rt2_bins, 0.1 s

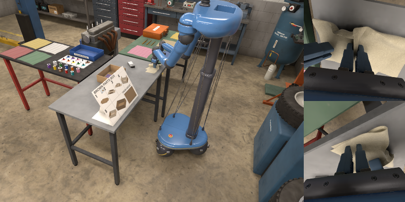R 484 -264 19, 13 40 -90, -95 31 0, 12. L 458 -191 26, 7 -25 -97, 1 97 -25, 11. Base. Camera -237 1626 1093, 28 -73 -62, -91 -40 6

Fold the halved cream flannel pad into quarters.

0 128 128 128 128 128 128 222 128 129 132 130 128 128 207 128 128 128
